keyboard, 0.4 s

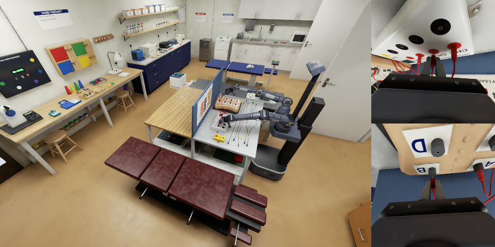R 530 1141 2004, -63 72 30, -43 0 -90, 11. L 400 1177 1428, -29 72 63, -91 0 -42, 11. Base. Camera 1270, -1 64 77, 100 2 0

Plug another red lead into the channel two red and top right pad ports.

R> d1 f3 x11 L> f4 x11
